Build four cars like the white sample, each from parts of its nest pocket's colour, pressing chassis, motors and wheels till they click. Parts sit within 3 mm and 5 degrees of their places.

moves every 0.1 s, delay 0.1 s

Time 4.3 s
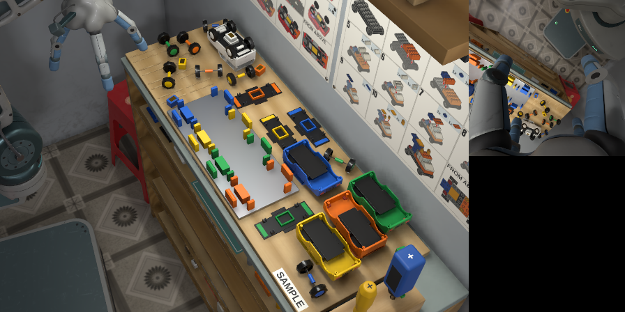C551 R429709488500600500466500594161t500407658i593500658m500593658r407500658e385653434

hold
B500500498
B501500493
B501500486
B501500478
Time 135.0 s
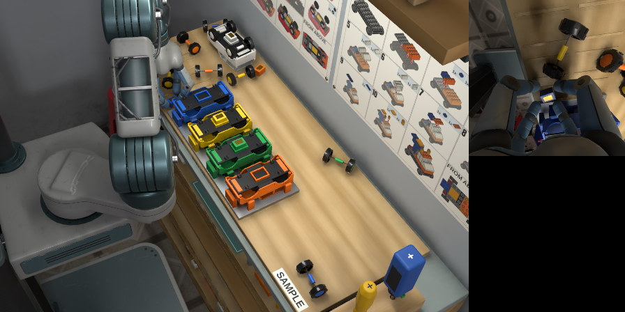C551 R459772520513598486591483462039t500471657i530500657m500529657r470500657e453670468

R502500498t500504501i495500500m500497501r504500501
R502500498i495500500m500496500r504500500
R502500498t500504500i495500500m500495500r505500500
R502501498t500506500i499500500m500495500r501500500e500503497
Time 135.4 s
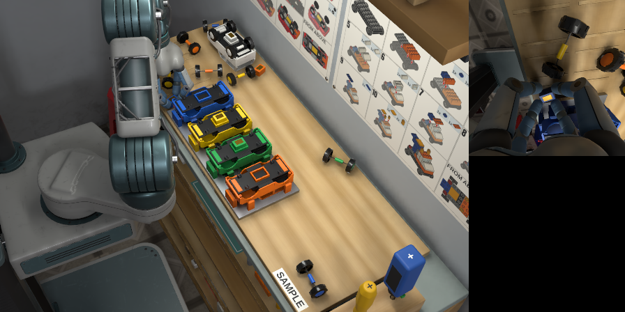C551 R460772519513598486591483463029t500476658i524500657m500524657r475500658e453670468

R502501498t500506500i501500500m500501501
R501501498t500505500m500502500
R501501498t500506500m500503500
Rt500502499i498500499m500498499r503500499
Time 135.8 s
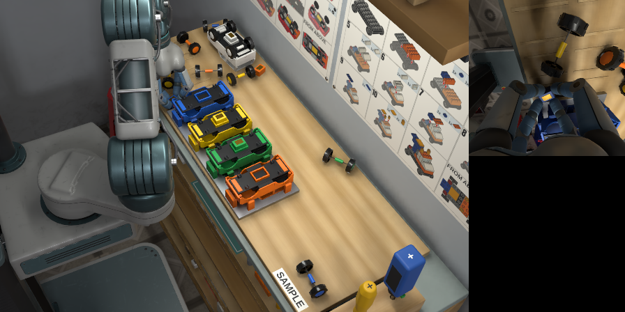C551 R460772519513598486591483463020t500482658i524500658m500521657r475500658e453671467

Rt500508496i487500495m500487495r514500494
R501501498t500514491i476500488m500476488r525500487
Rt500519488i471500483m500471482r530500482
Rt500518489i473500484m500472483r529500483
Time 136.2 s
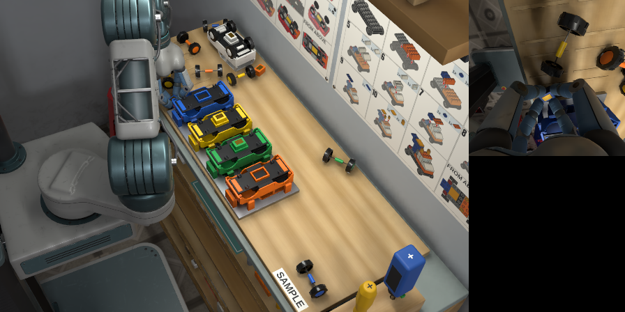C551 R460772519513598486591482463015t500485657i521500657m500519657r478500657e453671467

R500500499t500517490m500473483
R500497499
R500492499
R501480500i473500484m500481489
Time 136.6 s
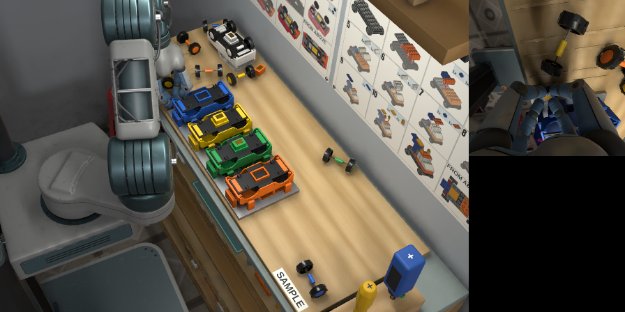C551 R460772519513598486591482462008t500486656i520500656m500513654r479500657e453670467

R502468500500501500500t500514492m500480488r519500489
R508459496500505500500
R517458492500510500500
R529466488500517500500
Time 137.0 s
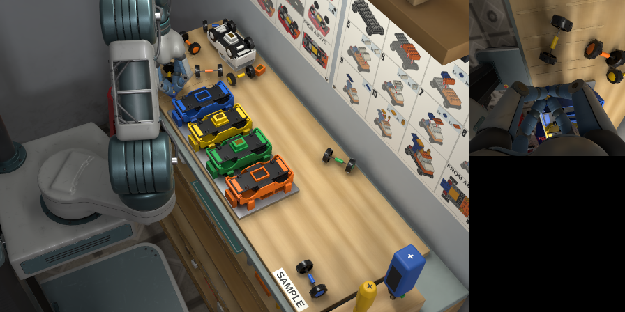C551 R462759518512598486590483460006t500488655i518500655m500513655r484500654e454666462

R536476485500521500500
R536488484499521500500
R530496487499517500500
R519500492499511500500i475500484m501479486
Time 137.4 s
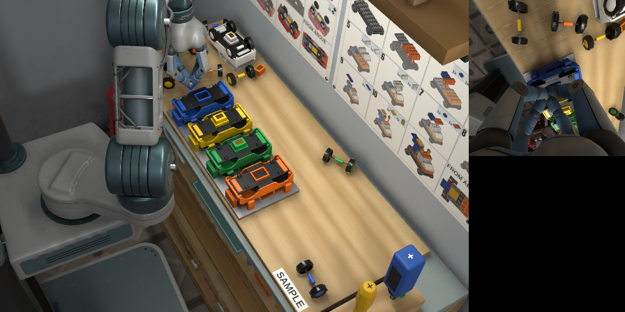C551 R475748512508598483576483437006t500489655i518500655m500513655r484500655e459663456

R509501496500505499500
R502503499m501479487
R500505500m501479487
R500507500m502479487
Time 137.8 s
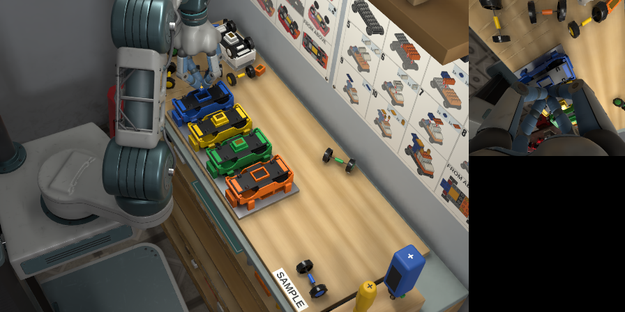C551 R481749510507598482569483429006t500489655i518500655m500513655r484500655e461663455

R500507500m502479487
R499504500m502479486
Rm502479486
Rm502479486
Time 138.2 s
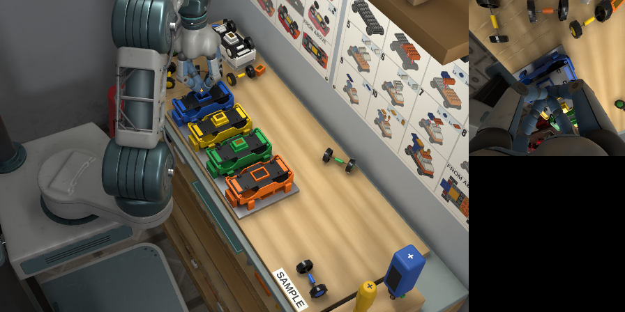C551 R480751510507598482569482430006t500488655i517500655m500513655r484500655e461664455

Rt501513493m502479486
R500500500499501500500i476499485m502479486r519499489
R501501501497502501500i476499485m502479486r519499489
R501501502495503501500t501513492i478499486m502479485r510499494
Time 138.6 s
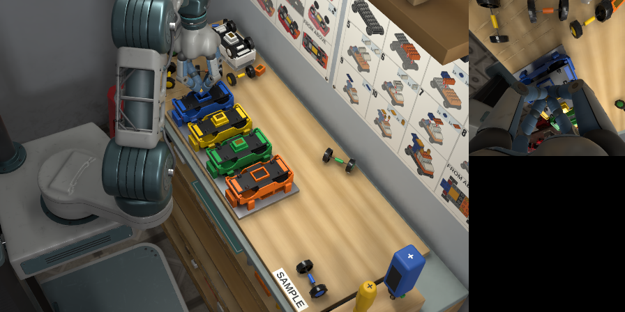C551 R480751510507598482568482429006t500489655i516500654m500513655r489500652e461664456

R501502502491505501500t501513492i478499486m503478485r508499495
R500503503488507502500t501513492i478499487m503478485r508499496
R500504504485508502500t501513492i478499487m503478485r508499496
R501504504484508502500t501513492i477499486m503478485r508499496
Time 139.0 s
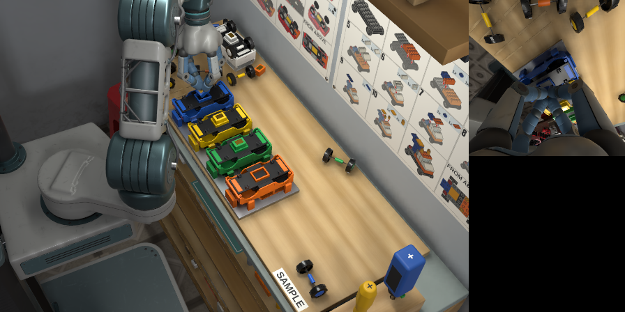C551 R481752510503595470564475427006t500489655i515500654m500513655r490500652e463667465

R500504504485508502500t501513492i477499486m503478484r508499496
R500505504487507502500t501513493i478499487m503478485r515500490
R500504502490505501500t501513493i480499488m503478485
R499503501494503500500t501512493i480499488m503478485
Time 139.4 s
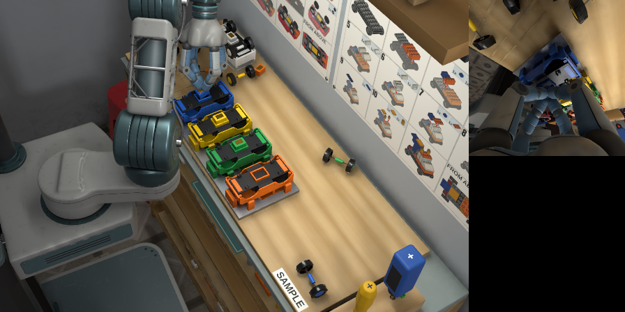C551 R481753511495587451556462427005t500489654i514500653m500513655r490500652e464670483

R499501499497501500500t501513492i480499487m503478485
Ri480499488m503478485
R500500500t501513493i480499488m503478485
Rt501513493i480499488m503478485
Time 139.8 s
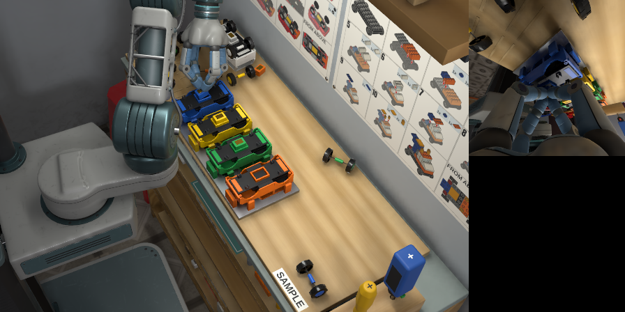C551 R481754511493584446555458428005t500489654i514500653m500513655r491500651e464670489

Rt501513493i480499489m503478485
Rt501510494i484499491m502482488r511500493
Rt500504498i494500497m501493496r504500497
Rt500499500i501500500m500501500r499500500
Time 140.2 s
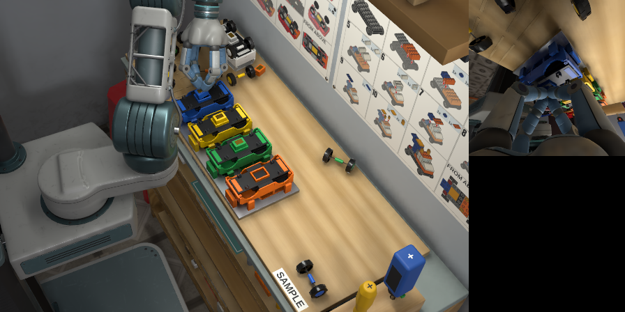C551 R481754512493584446555458428006t500489655i514500654m500513655r491500651e464670489

Rt500497500i503500500m500503500r498500500
Rt500498500r500500499
Rt500496501i502500501m500503501r499500501
Rt500492501i505500502m500507501r492500503
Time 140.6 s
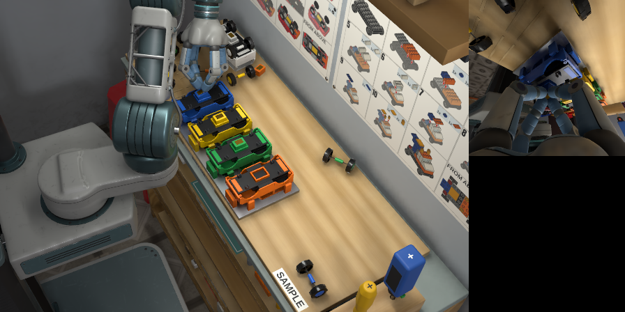C551 R481754512493584446555458428010t500486655i516500654m500515655r489500652e464670489

R500498500501500500500t500491502i506500503m500507502r490500504
R501496499503500499500t500492502i507500503m500508502r488500504
R501494498508501498500t500494501i507500502m500507501r490500503
R501492496513501498500t500494501i507500501m500507501r492500502
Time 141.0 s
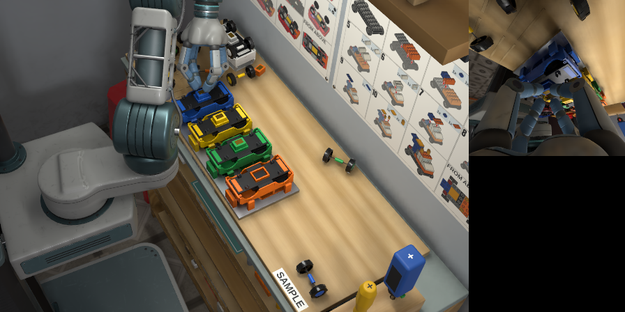C551 R481753512493585447555459427026t500477657i522500656m500522657r480500655e464670487

R500491494517501498500r494500501
R499491495518502498500
R499492496518502498500
R500494496518502498500
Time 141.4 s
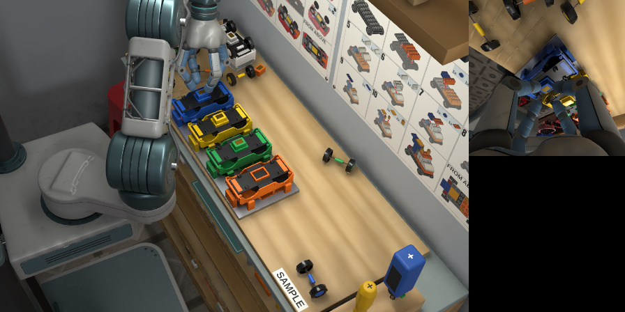C551 R481750510496594467552474419038t500472658i528500657m500529658r472500657e464673467

R500497495518502498500
R500499496517501498500
R499499498513501498500e482504471
R499499499509501499500
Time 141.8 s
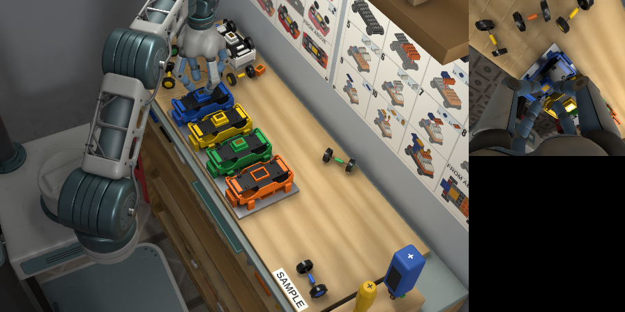C551 R481749509499600491550493413039t500471658i529500657m500529658r471500657e455680448

R500500499505500500500
hold
hold
hold
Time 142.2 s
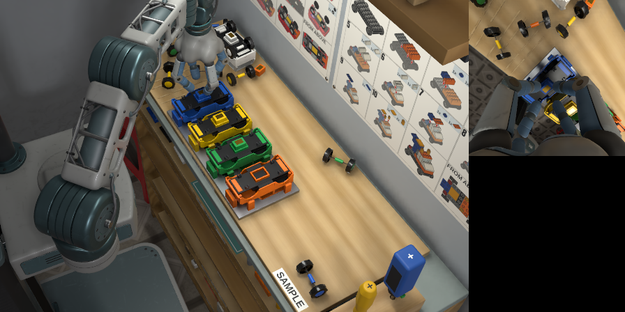C551 R480749509501600500549499413039t500471658i529500657m500529658r471500657e452678443

hold
hold
R501505500e503496499
R500510500501501501500e505496499
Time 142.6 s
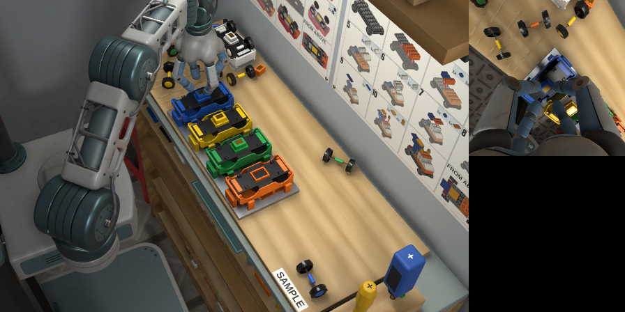C551 R480749509500600500549500413039t500471658i529500657m500529658r471500657e452678443

R500515500e504497499
R500516500e503498500
R500513500e503497501
R501508500e503497501
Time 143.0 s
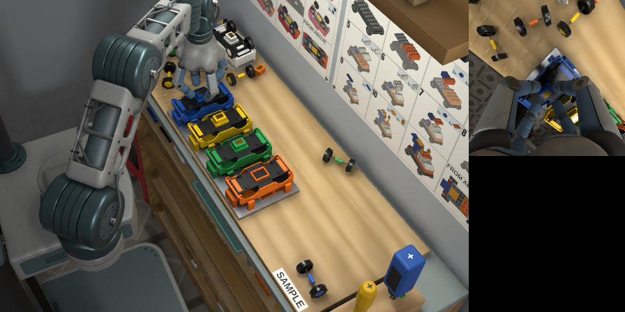C551 R480755509499600500548501413039t500471658i529500657m500529658r471500657e454677443

R500504500
hold
hold
Rt500505500i495500500m500494500r505500500
hold
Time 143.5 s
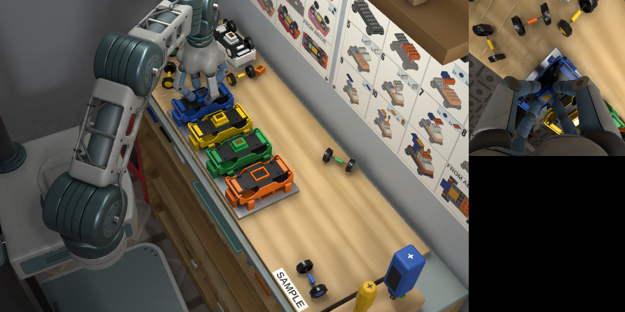C551 R480757509499600500548501413039t500471658i529500657m500529658r471500657e454676444

Rt500505500i495500500m500494500
Rt500505500i495500500m500494500r505500500e502497500
Rt500505500i495500500m500494500r505500500
Rt500505500i495500500m500494500r505500500
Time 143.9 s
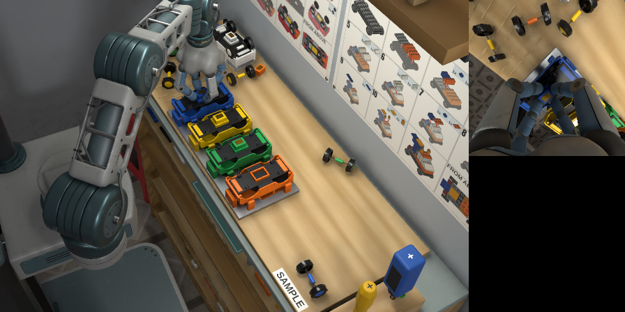C551 R480757509499600501548501413026t500477658i523500657m500522658r476500657e455676443

Rt500506500i500500499m500494500r499500500
Rt500503500m500494500
Rt500504498i491500497m500493497r508500497
Rt500511493i480500491m500482489r520500491
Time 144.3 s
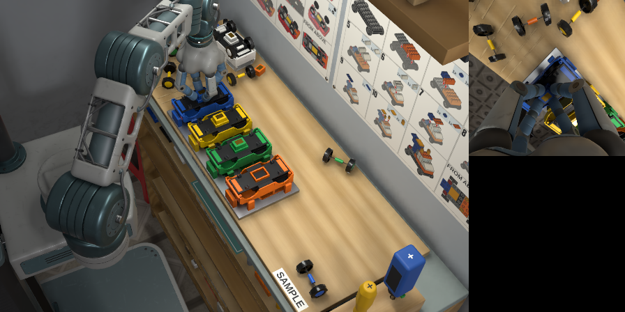C551 R480757509499600501548501413017t500482659i522500658m500517659r476500658e455676443

Rt500518489i471500484m500472481r529500484
Rt500519488i470500482m500471480r530500482
hold
Rt500518490
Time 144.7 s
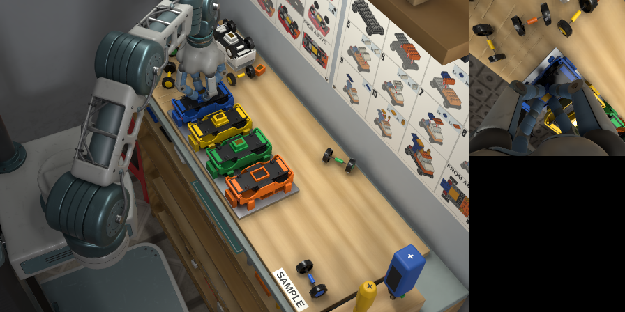C551 R480757509499600500548501413014t500483657i520500657m500516657r479500657e455676443

Rr529500483
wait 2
R500504500
R500509500
R500512499e503499502
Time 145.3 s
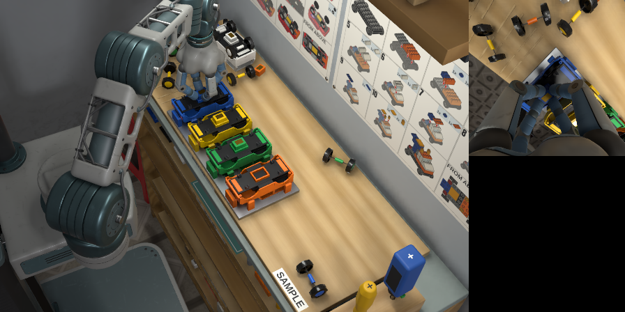C551 R480757509499600501548501413014t500483657i520500657m500516657r479500657e455676444

R500515499e504498502
R500515500
R500513500
R500506500
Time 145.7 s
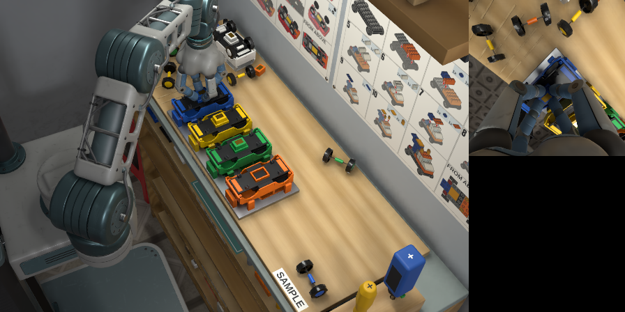C551 R480758509500600501548501413013t500483656i519500657m500516657r479500657e456674444

R500498500e504493500
R500495499e504491499
R501493500e503492498
Re503495500
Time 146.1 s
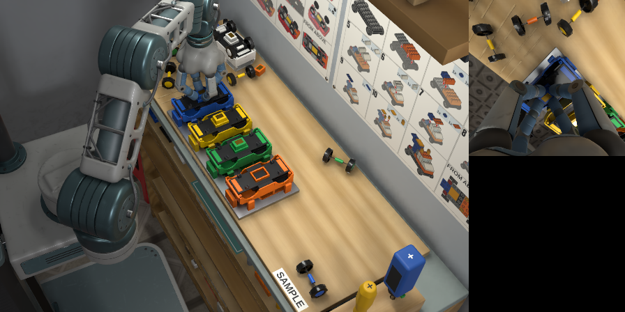C551 R481757509499600500549501413014t500483657i520500657m500516657r479500657e457672443

R500498501
R500499500
hold
hold
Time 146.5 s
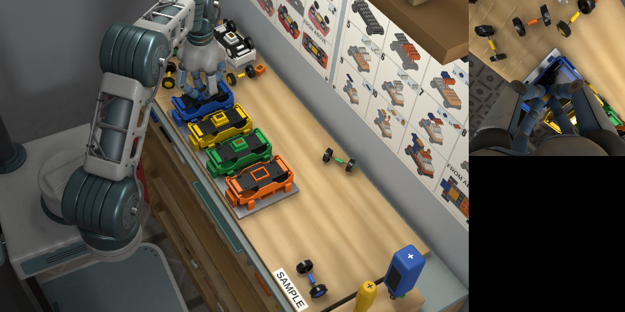C551 R481755509499600501548501413014t500483657i520500657m500516657r479500657e458671443

hold
R500504500t500514492i476500487m500477486r524500487
R500508500t500510495i483500492m500484492r517500492e503498503
Rt500503499i494500498m500494498r506500498e503496501
